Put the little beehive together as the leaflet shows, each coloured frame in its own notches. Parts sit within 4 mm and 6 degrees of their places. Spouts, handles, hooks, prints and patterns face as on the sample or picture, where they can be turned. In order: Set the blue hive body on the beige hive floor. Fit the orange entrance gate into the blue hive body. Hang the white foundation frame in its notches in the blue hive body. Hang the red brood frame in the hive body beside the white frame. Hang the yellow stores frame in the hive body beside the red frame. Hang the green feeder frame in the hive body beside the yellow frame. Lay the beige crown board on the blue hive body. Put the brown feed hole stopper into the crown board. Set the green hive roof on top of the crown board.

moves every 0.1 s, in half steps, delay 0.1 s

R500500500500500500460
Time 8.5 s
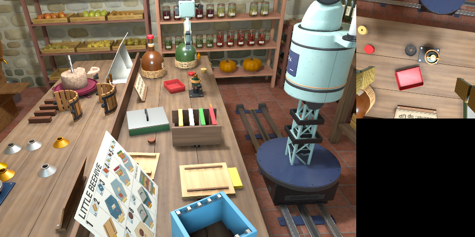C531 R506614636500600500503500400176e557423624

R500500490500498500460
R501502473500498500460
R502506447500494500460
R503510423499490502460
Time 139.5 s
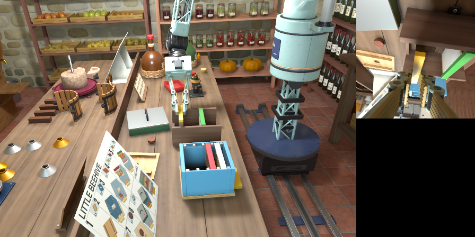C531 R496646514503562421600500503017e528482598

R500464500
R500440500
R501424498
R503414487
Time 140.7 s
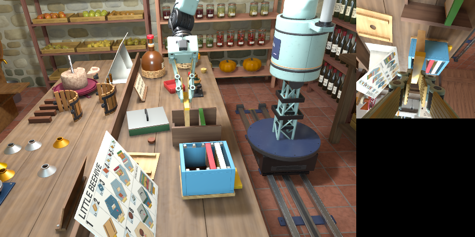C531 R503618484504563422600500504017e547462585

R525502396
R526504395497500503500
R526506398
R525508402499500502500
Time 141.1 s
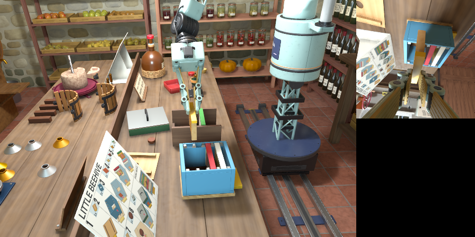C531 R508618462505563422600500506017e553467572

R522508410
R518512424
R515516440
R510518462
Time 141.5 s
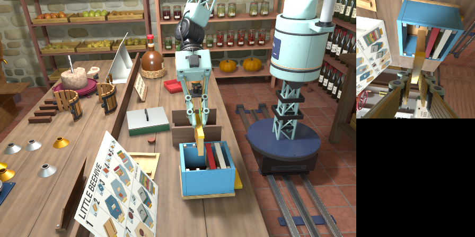C531 R513621442505563422600500507017e560475560

R505516478
R501512493
hold
hold
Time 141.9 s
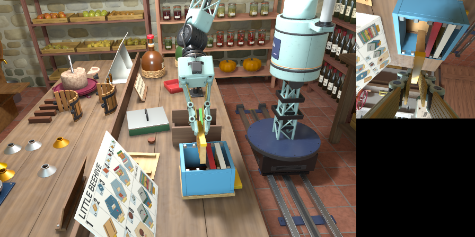C531 R513623439505562422600500506017e560478558

hold
R500510500503500500500
R498522499506500499500
R498536499506500499500
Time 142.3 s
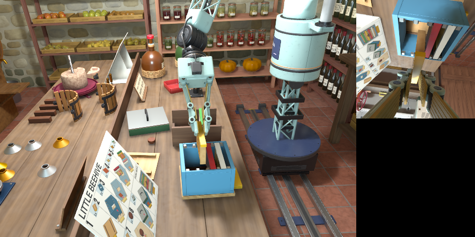C531 R513626439505564423600500506017e560479557

R500544500
R502558501502502501500
R500566500
R500558500
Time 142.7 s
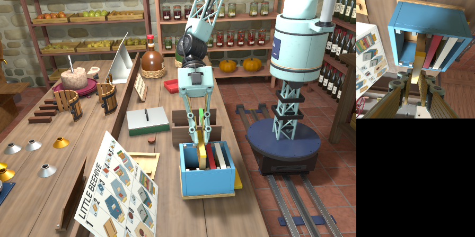C531 R513637439505565424600500506017e558487554

R499546502
R500530503
R500522500
R500516500
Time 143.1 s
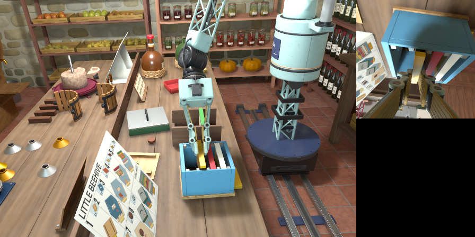C531 R513645439504565424600500506017e557494553

R500514500
R502512501
R502510501
R500506500
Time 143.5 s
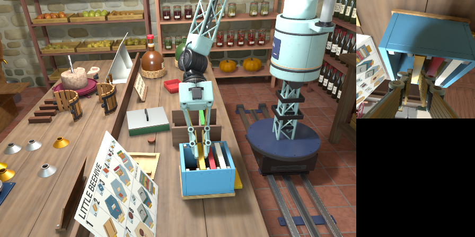C531 R513647439504565424600500506017e556495552

hold
hold
R500502500500500500510
R500502500500500500504
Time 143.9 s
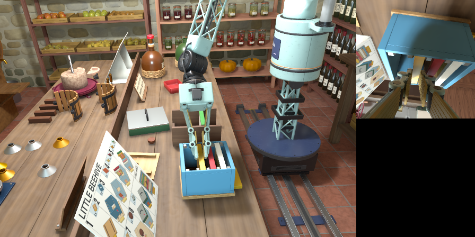C531 R513648439504565424600500506017e556496552

hold
R500500500
hold
hold
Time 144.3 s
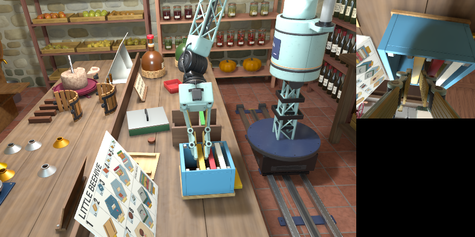C531 R513648439504565424600500506021e556496552

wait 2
R500498500
R500486500
R501470506
R503458525
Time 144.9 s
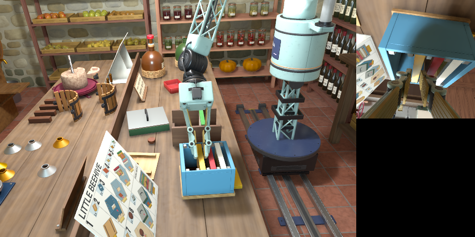C531 R513645439504565424600500506021e557494553

R502456551500500500515
R502464577
R504478596
R507492606
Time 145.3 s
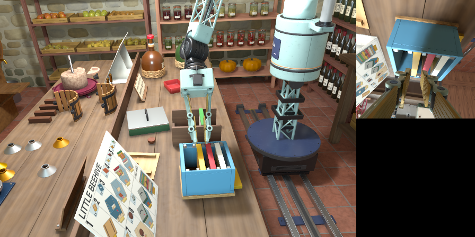C531 R514638451503564424600501505033e556484558

R507496606498498499500
R505500607500500497500
R505502607500500497500
R508504607
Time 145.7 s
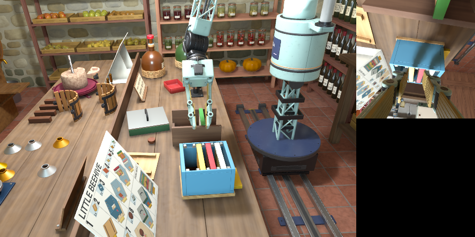C531 R516637476502563423600501503036e550475571

R507508606500498497500
R507508606500498497500
R505508607498500499500
R506510600
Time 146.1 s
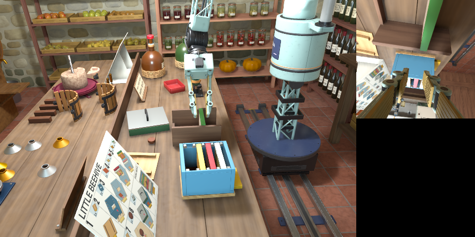C531 R517638498501562422600501502036e543472582

R505514592500498497500
R505516576
R504518562
R504520539
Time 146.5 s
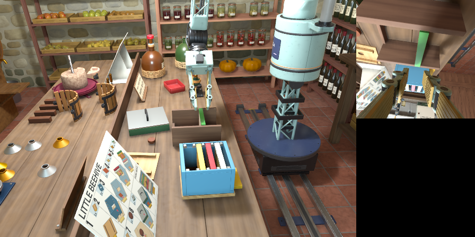C531 R519641515501562421600501502036e536473592

R502520523
R501512508
hold
hold
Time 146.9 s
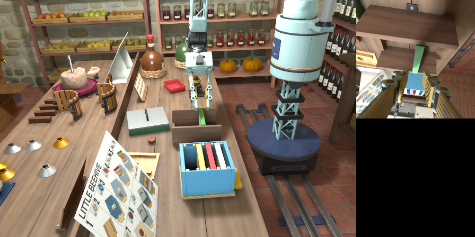C531 R519643518502562422600500503036e534475593

hold
R499514494
R500526490
R500534487
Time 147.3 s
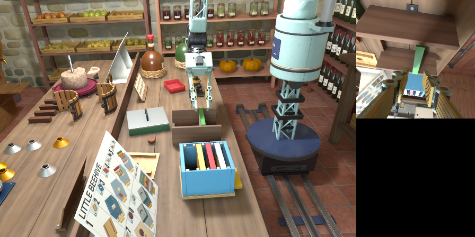C531 R519646517503562422600500503036e534477592

R500530490
R499526492
R501522493
R501512496
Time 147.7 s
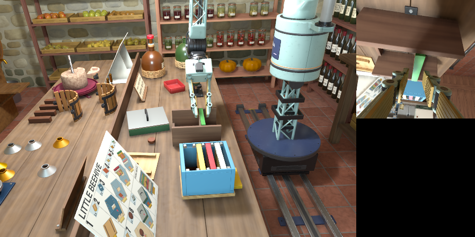C531 R519652515503562422600500503036e532483590

hold
R500500500
R500500500500500500474
hold
hold
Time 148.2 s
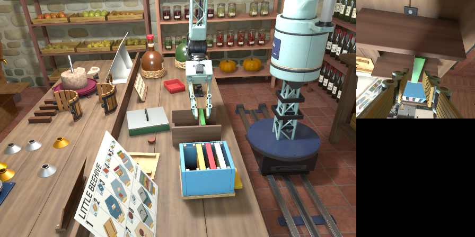C531 R519652514502562422600500503036e532483590

hold
R500500500
hold
R500500500500500500492
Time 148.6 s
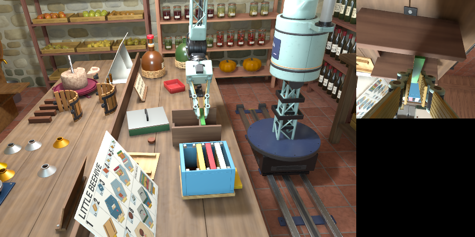C531 R519652514503562422600500503017e532483590

hold
hold
hold
hold
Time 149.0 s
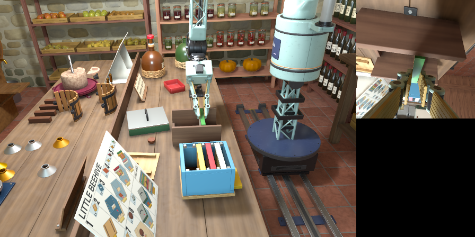C531 R519652514503562422600500503016e532483590

R500496500
R500492500
R500488500
R500482500
R500478500
R500474500
R500470500
R500466500497500500500
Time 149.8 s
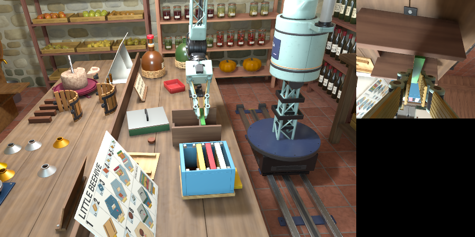C531 R519652514503563422600500503016e532483590

hold
hold
hold
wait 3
R500466500
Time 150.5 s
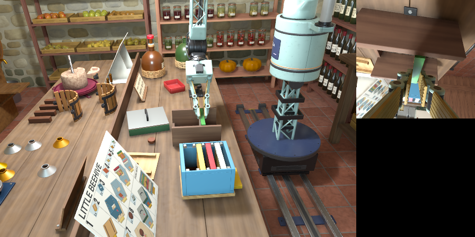C531 R519652514503563422600500503016e533482589

hold
hold
R500464500
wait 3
R500464500494500501500
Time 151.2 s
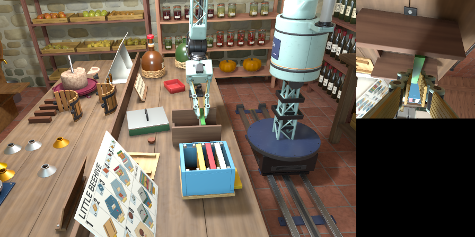C531 R519652514502564423600500503016e533482589

hold
hold
hold
hold
hold
hold
hold
hold
hold
hold
hold
hold
hold
hold
hold
hold
hold
hold
R500464500
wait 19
R500464500
hold
hold
hold
hold
hold
hold
R499462502
hold
hold
hold
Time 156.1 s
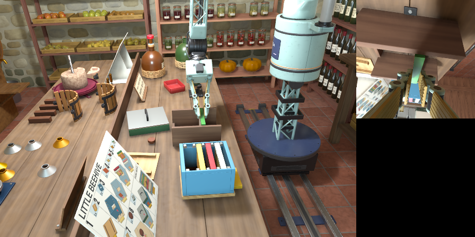C531 R519652514502564423600500503016e533481589

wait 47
R500464500
hold
hold
R499464502
hold
hold
hold
hold
hold
hold
hold
hold
hold
hold
hold
hold
hold
hold
hold
hold
R500462500
hold
hold
hold
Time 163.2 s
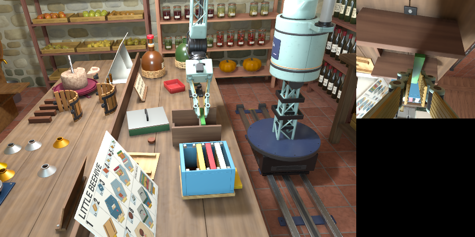C531 R519652514502564423600500503016e534481589

hold
hold
hold
hold
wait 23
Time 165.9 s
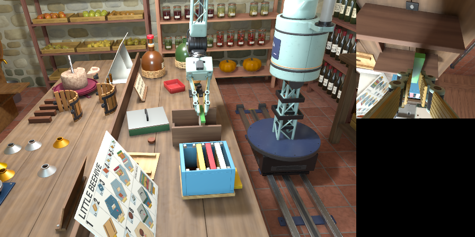C531 R519647515502562421600501503017e534479590

hold
R499498502
hold
hold
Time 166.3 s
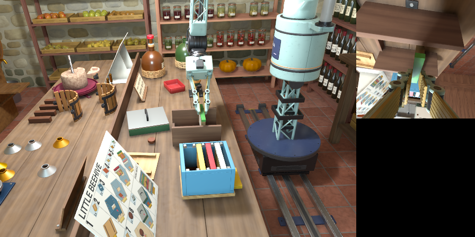C531 R519647514502562421600500503016e534478591

hold
hold
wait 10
R500484500
R500464500
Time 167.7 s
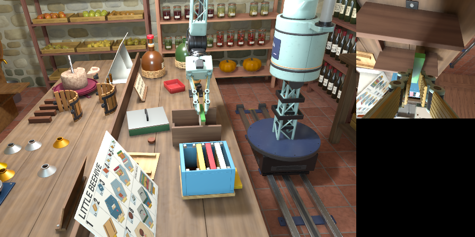C531 R519646514502561421600500503016e534478591

R502440501
R501424498
R497414487
R496412471
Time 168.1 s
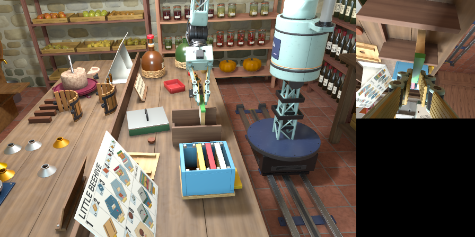C531 R519631514502562421600500502016e540464593

R491428441
R486446416
R483466401
R482478395499500502500
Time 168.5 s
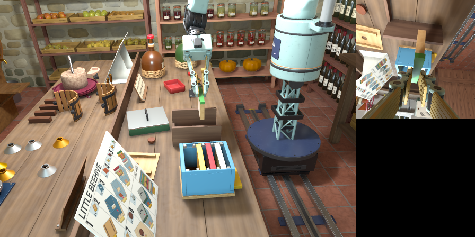C531 R516619498504563422600499504016e549456588

R483488394
R482496392499500502500
R482498392
R482500392496500502500
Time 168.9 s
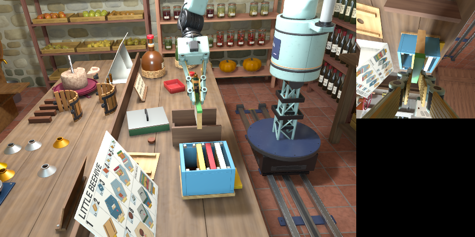C531 R512618476505563423600499506016e553461577

R483504394
R482508395
R483508401497502503500
R484510405
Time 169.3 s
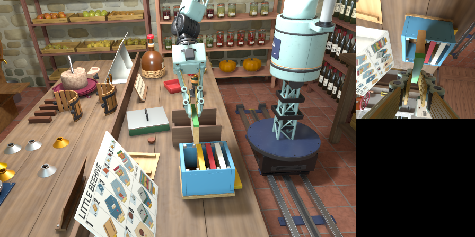C531 R508619454506563423600499507016e555471567

R487512420
R489516437
R492518460
R496518476
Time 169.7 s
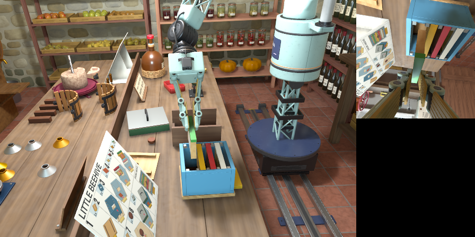C531 R505622440505563422600500507016e556479560

R499514492
hold
hold
hold
